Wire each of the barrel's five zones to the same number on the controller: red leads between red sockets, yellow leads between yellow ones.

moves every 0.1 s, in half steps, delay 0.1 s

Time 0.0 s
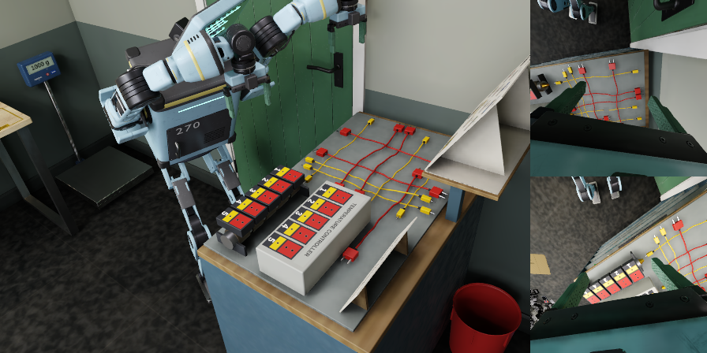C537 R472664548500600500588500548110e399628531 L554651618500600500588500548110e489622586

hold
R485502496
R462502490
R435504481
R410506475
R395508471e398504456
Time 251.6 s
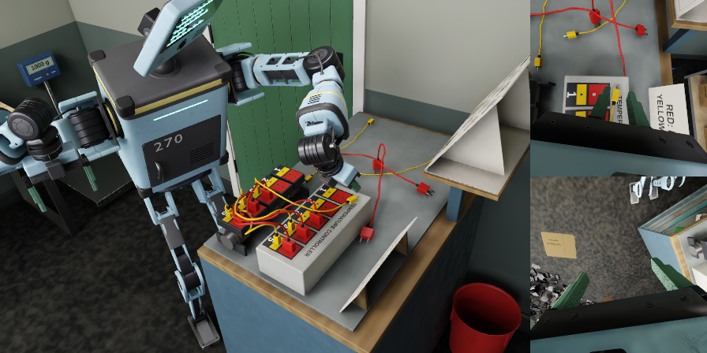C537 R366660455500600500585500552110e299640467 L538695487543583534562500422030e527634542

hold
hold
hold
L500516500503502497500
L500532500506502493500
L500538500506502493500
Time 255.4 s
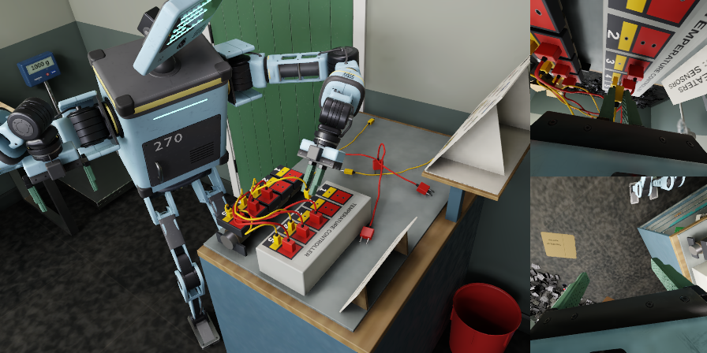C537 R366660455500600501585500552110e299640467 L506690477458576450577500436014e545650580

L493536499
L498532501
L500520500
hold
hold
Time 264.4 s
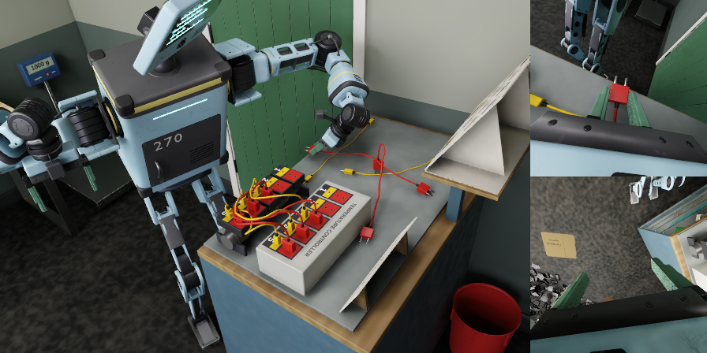C537 R366660455500600500585500552110e299640467 L517723577440574531545500589031e537655631

L476448458493510488500
L487440460488516483500
L501432461486524478500
L514426468483532475500
L523422473478536475500
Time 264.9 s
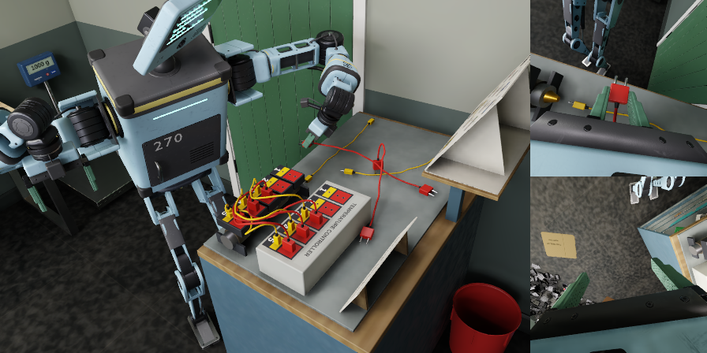C537 R366660455499600500585500552110e299640467 L514705565462587530561500579031e540652625

L527420476476538475500e504476489
L529422477475540476500e501474493
Re502502499 L527426477473540477500
L527432482472540480500e498492510
L529434486468540481500
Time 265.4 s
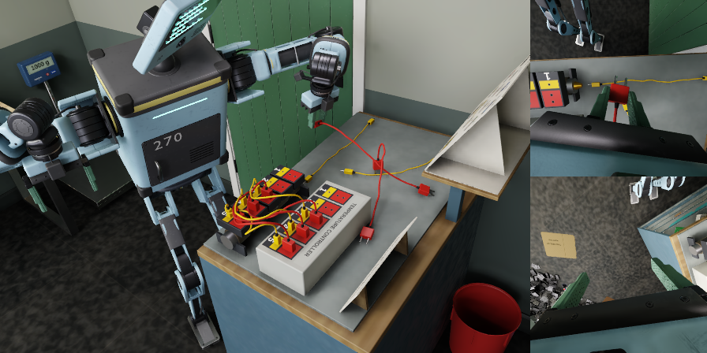C537 R366660455499600501585500552110e299639467 L521686559489598517584500554031e540647624

L527434486465540485500
L525444492464540487500
L525444493462542488500e479520542
L524448496462542492500e480530544
L525450498462542497500e478532544
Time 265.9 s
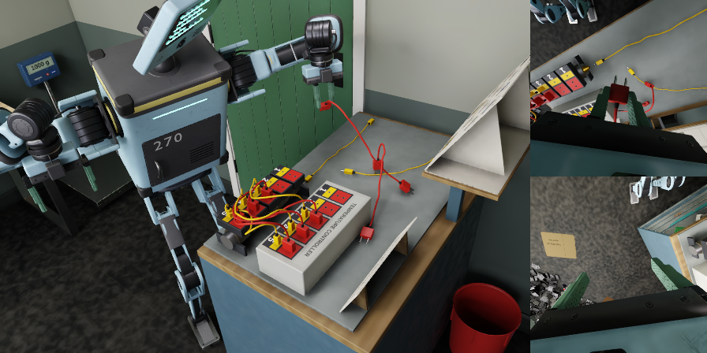C537 R366660455499600501585500552110e299640467 L529668556502598480599500513031e535651634

L526452500461542499500e475530543
L523454499461542501500e476528534
L522456499464540502500e479520527
L519458498467536505500
L514464498475528507500
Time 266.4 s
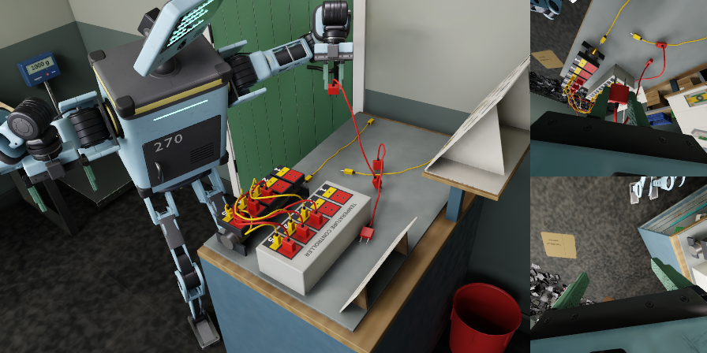C537 R366659455500600500585500552110e299640467 L535654556486585448597500475031e530656643

L512472497483522505500
L510472498488518503500
L507474497491516504500
L507476497491514504500
L507476497493512503500
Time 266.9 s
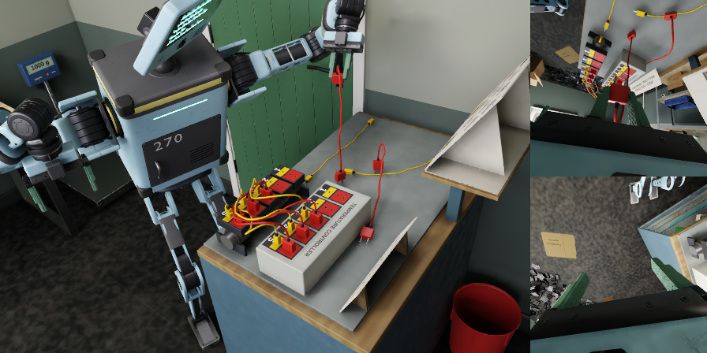C537 R366660455500600500585500552110e299640467 L538647555473577442591500458031e531655641

L507474495493512503500
L505474496493514503500
L505476496494514502500
L507476495495512504500
L506478498495510504500
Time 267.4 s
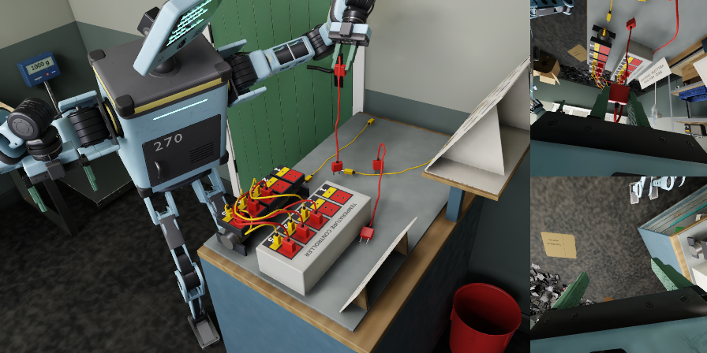C537 R366660455500600500585500552110e299640467 L540640554463572441585500447031e534652637

L506480498494510502500
hold
hold
hold
hold
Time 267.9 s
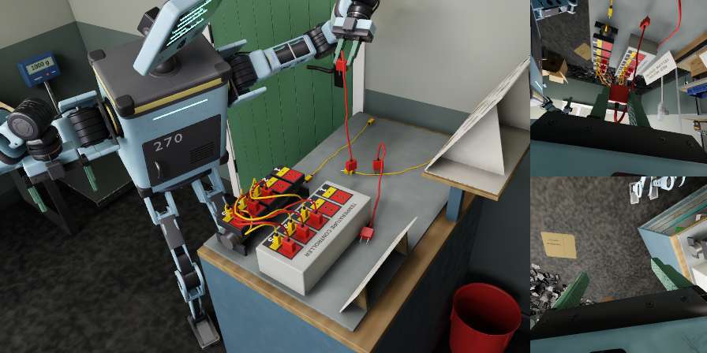C537 R366660455500600500585500552110e299640467 L541637554460570441582500443031e535651636

L500498500
hold
hold
hold
hold
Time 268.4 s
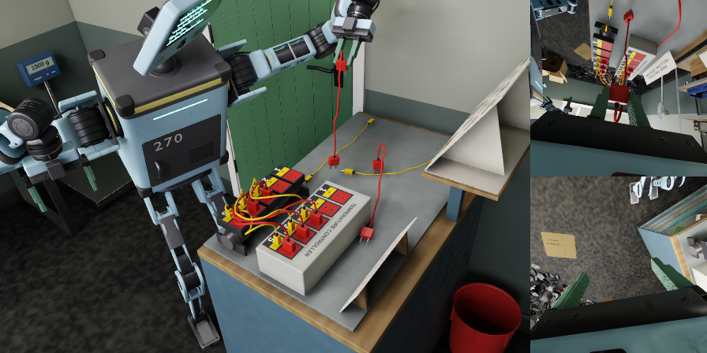C537 R366660455500600500585500552110e299640467 L541637554460571441582500443031e535650636

hold
hold
hold
hold
hold
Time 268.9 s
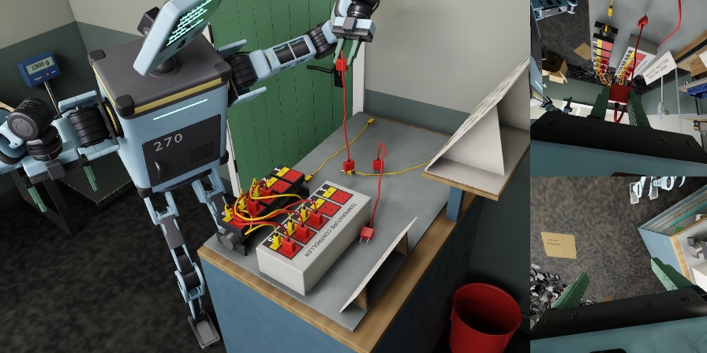C537 R366660455500600500585500552110e299640467 L541637554460571441582500443031e535650636

hold
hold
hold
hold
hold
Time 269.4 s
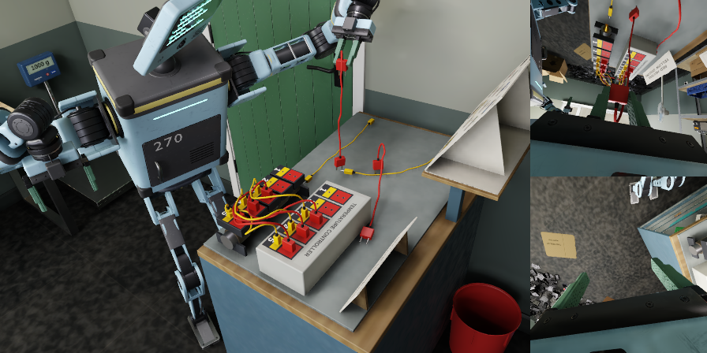C537 R366660455500600500585500552110e299640467 L541637554460571441582500443031e535650636

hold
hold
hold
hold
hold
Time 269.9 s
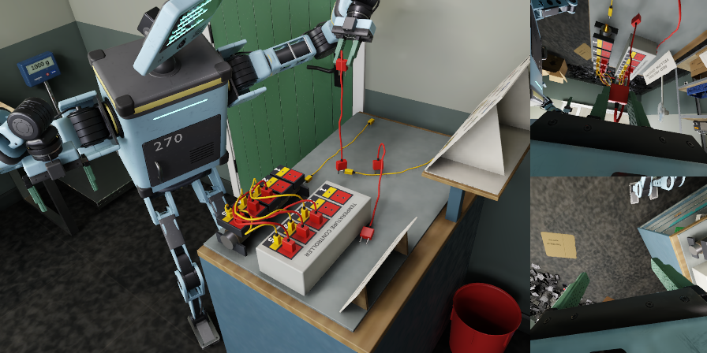C537 R366660455500600500585500552110e299640467 L541637554460571441582500443031e535650636

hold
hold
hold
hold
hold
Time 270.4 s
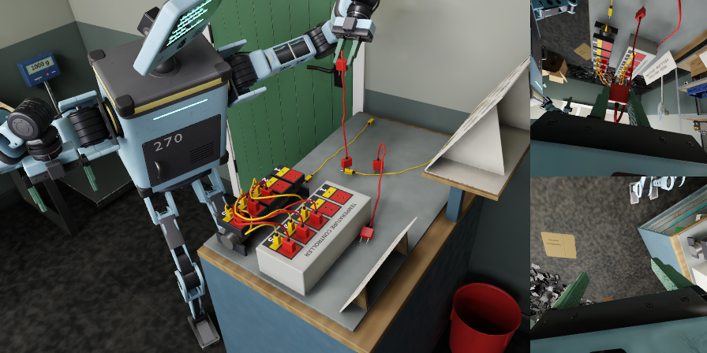C537 R366660455500600500585500552110e299640467 L541637554460571441582500443031e535650636

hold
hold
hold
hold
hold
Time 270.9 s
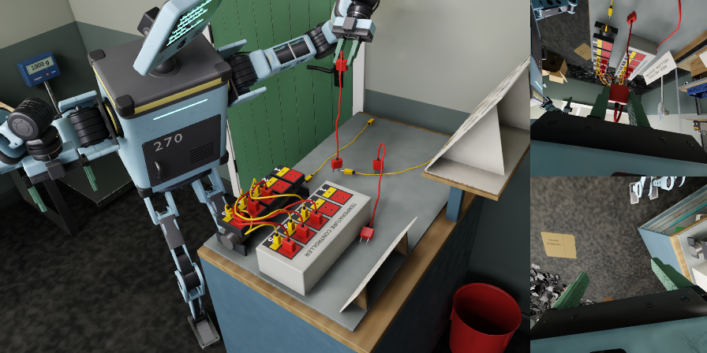C537 R366660455500600500585500552110e299640467 L541637554460571441582500443031e535650636

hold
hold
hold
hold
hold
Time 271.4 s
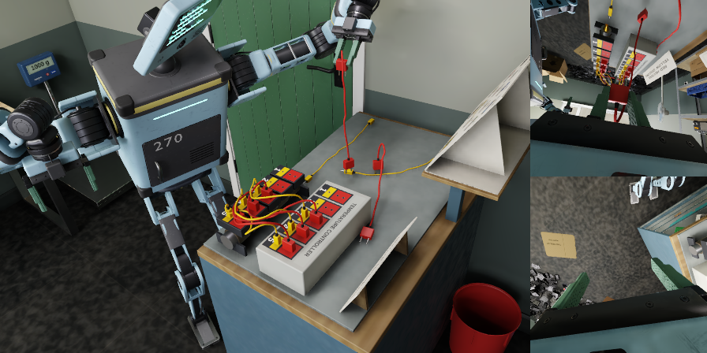C537 R366660455500600500585500552110e299640467 L541637554460571441582500443031e535650636

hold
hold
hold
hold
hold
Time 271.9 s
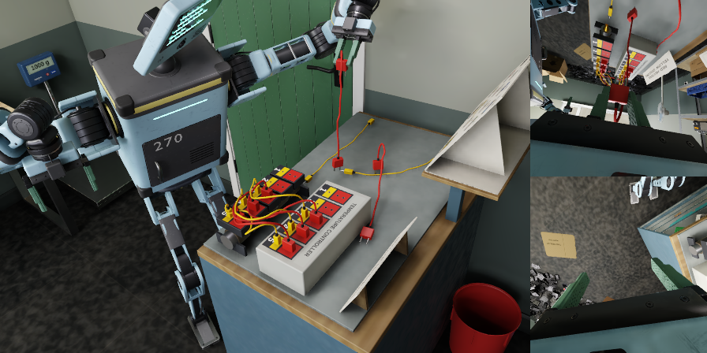C537 R366660455500600500585500552110e299640467 L541637554460571441582500443031e535650636

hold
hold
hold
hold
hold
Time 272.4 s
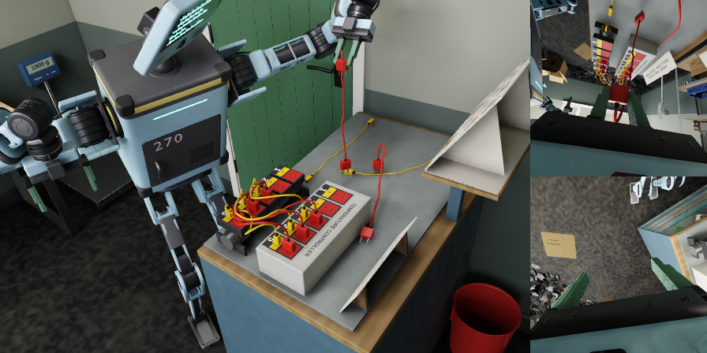C537 R366660455500600500585500552110e299640467 L541637554460571441582500443031e535650636

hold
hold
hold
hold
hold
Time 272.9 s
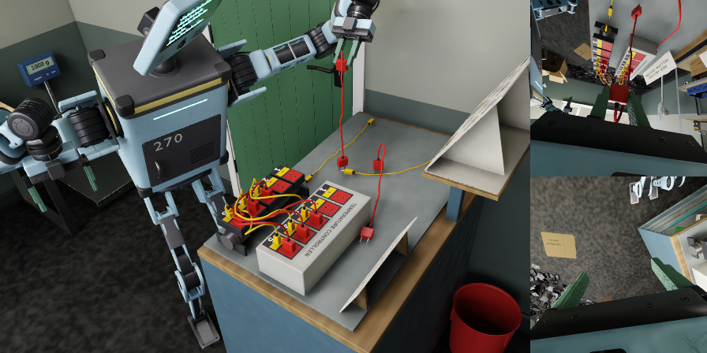C537 R366660455500600500585500552110e299640467 L541637554460571441582500443031e535650636

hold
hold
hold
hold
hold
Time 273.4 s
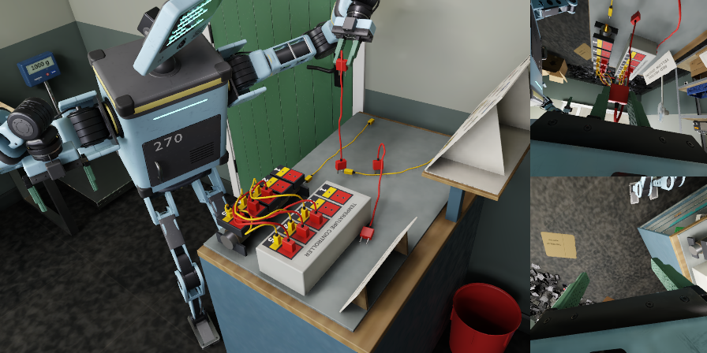C537 R366660455500600500585500552110e299640467 L541637554460571441582500443031e535650636

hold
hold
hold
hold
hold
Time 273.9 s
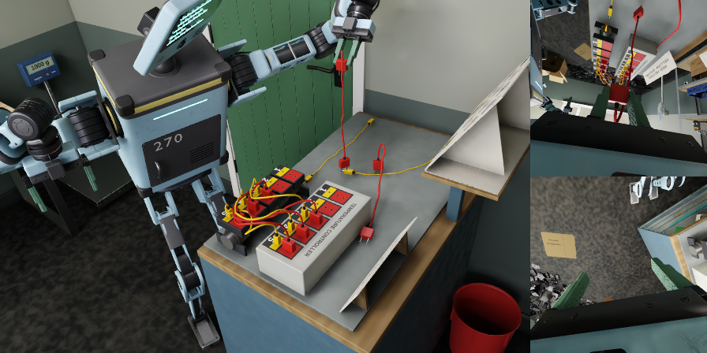C537 R366660455500600500585500552110e299640467 L541637554460571441582500443031e535650636

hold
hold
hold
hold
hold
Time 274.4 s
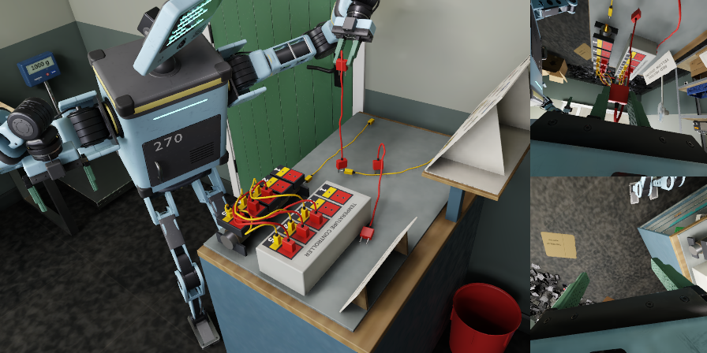C537 R366660455500600500585500552110e299640467 L541637554460571441582500443031e535650636

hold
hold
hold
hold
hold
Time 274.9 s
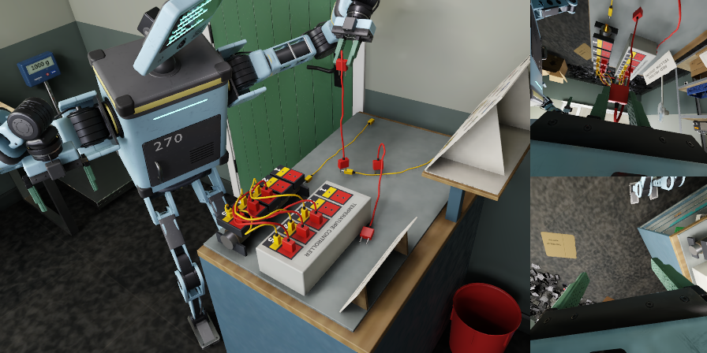C537 R366660455500600500585500552110e299640467 L541637554460571441582500443031e535650636

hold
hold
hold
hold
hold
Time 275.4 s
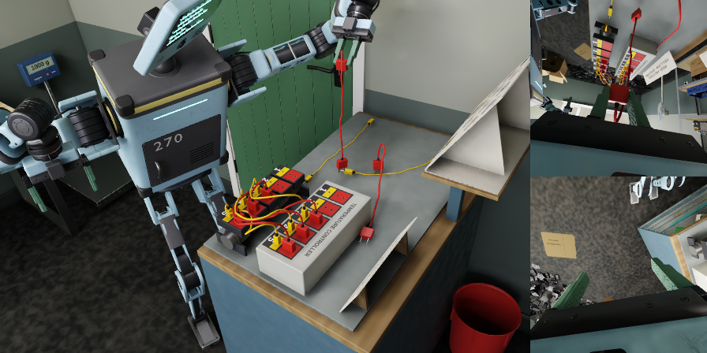C537 R366660455500600500585500552110e299640467 L541637554460571441582500443031e535650636

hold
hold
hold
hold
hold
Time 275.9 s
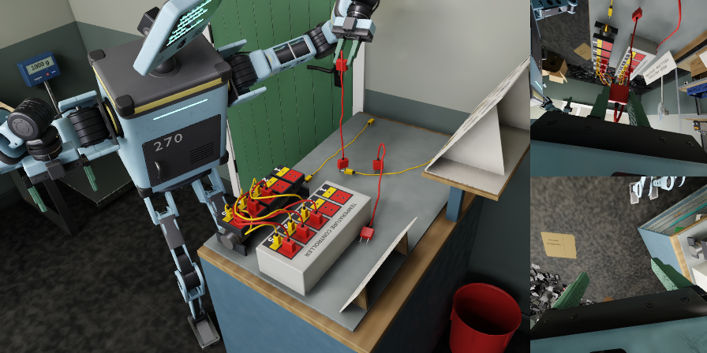C537 R366660455500600500585500552110e299640467 L541637554460571441582500443031e535650636

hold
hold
L502502499500502500500
L506502499501506502500
L513504501501508502500
L520506502500512500500
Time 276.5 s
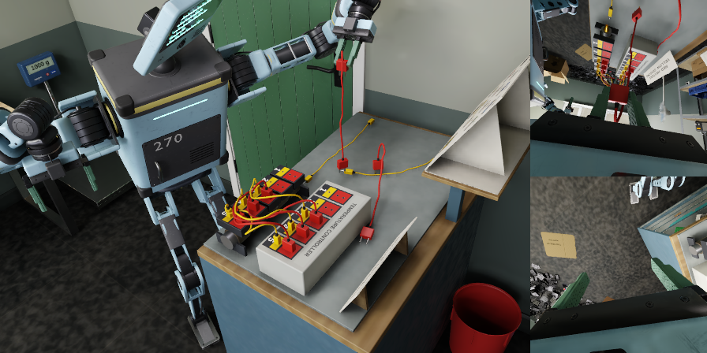C537 R366660455500600500585500552110e299640467 L541638554458570442581500442031e535650635

L523506503500514500500
L524506501500514500500
L524506501500514500500
L522506501500514500500
L522506501499514498500
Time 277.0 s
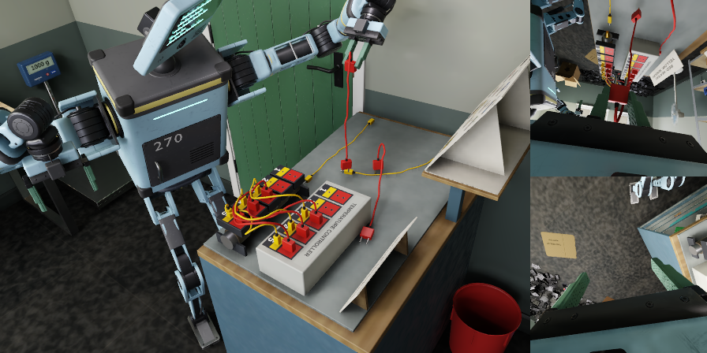C537 R366660455500600500585500552110e299640467 L547639554451570448573500432031e537648631

L524506501499514498500
L523506499500514500500
L520506500500514500500
L515504500500510500500
L511504500
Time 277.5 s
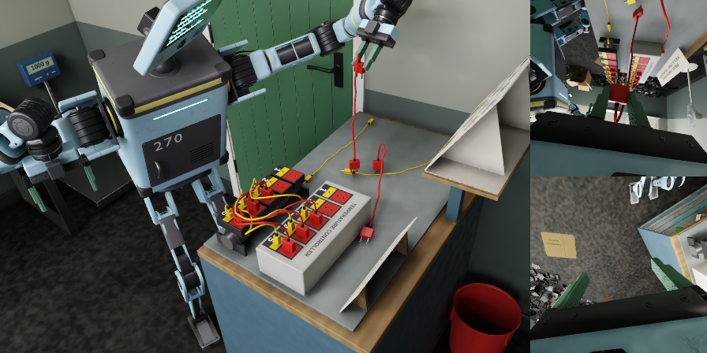C537 R366660455500600500585500552110e299640467 L554641554444570456562500422031e540644625

L504518498502502499500
L499534492
L496544476500498500500
L494546461498496501500
L490548456498496501500
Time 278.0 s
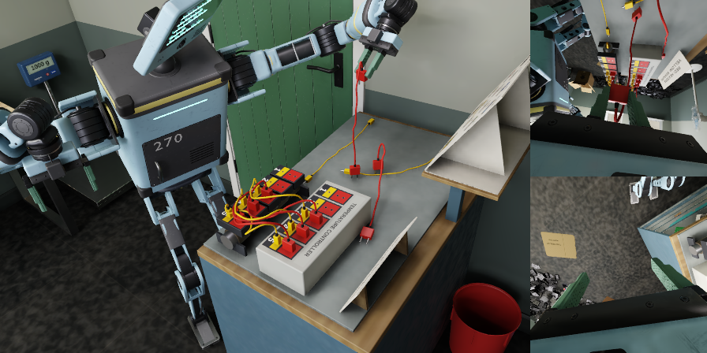C537 R366660455500600500585500552110e299640467 L554648552444571457562500421031e540646625

L487550454500496500500
L483556455500494500500
L477564457500494500500
L464574461500494500500
L448578459500492500500
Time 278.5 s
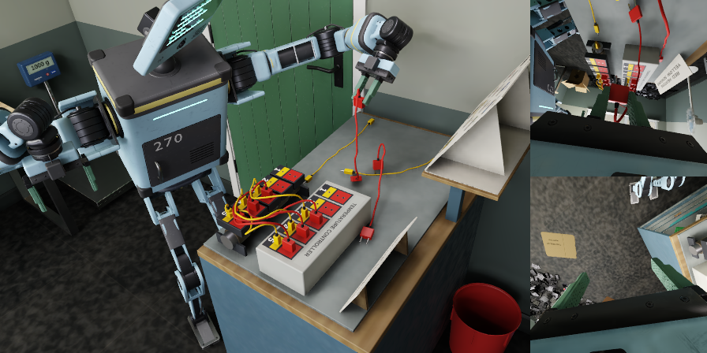C537 R366660455500600500585500552110e299640467 L549665538446571454565500424031e539649626

L429568456500492500500
L411552455497492499500
L399534456497492499500
L392522457500492500500
L392518455501492502500
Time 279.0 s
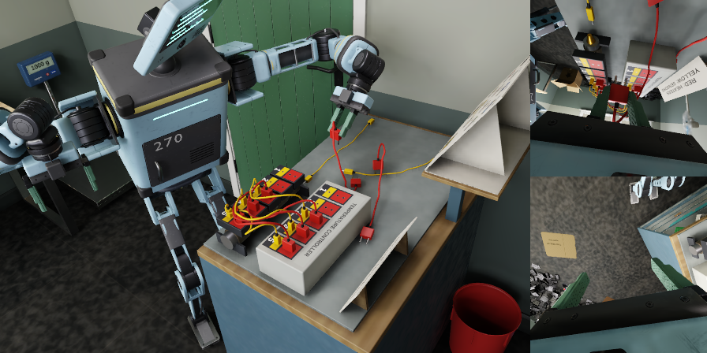C537 R366660455499600500585500552110e299640467 L529680527450571450570500429031e538651629

L390518456501492502500e514492472
L392516457500492500500e518486460
L397516457498492501500e520482450
L413520465498494501500
L432522475500496500500
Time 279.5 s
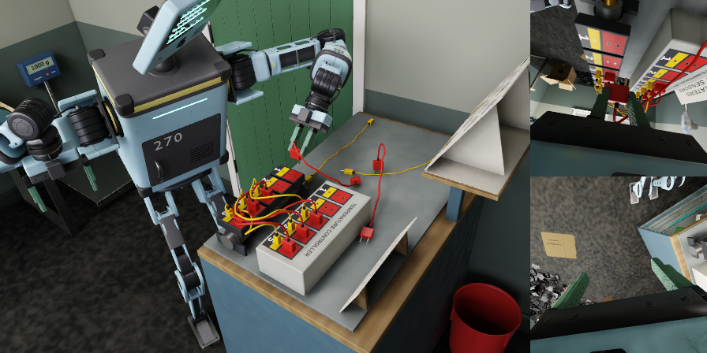C537 R366660455499600501585500552110e299640467 L499685515453571447576500434031e542648620

L455530482500496500500
L476540489
L489540496
L498534501
L501520502
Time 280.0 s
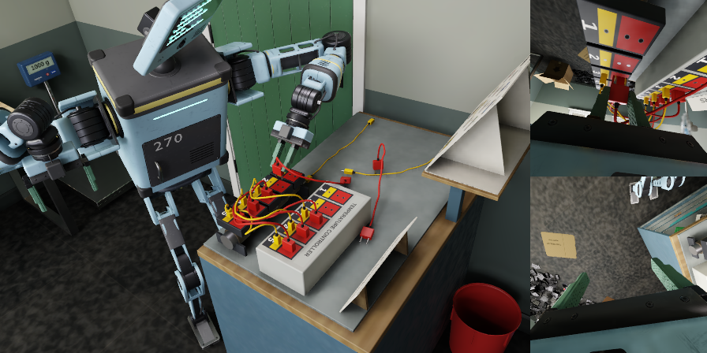C537 R366660455500600500585500552110e299640467 L488695511455570445577500437031e544649611

hold
hold
hold
hold
L501510497
L501522497
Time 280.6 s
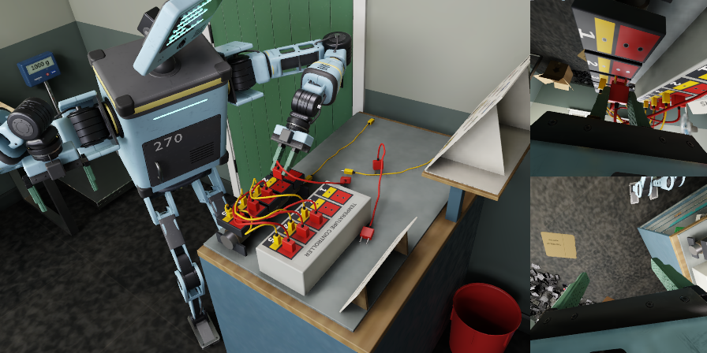C537 R366660455500600500585500552110e299640467 L488697511455570445577500437031e544649611

L501526497500502500500
L500522500
L500512500
hold
hold
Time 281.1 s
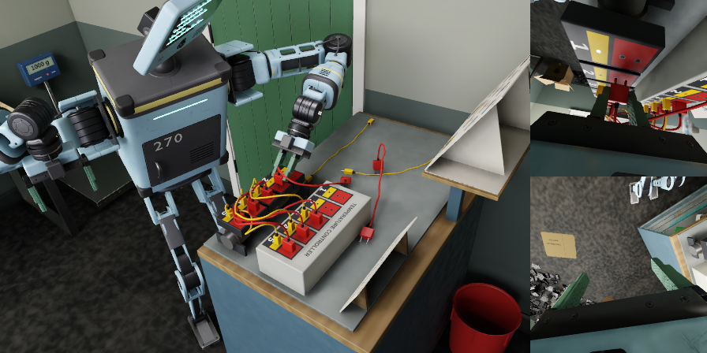C537 R366660455500600500585500552110e299640467 L489701511454570445577500436031e545651610

hold
L500514500
L499524498
L498530496502500499500
L496526495
L495532493504500498500
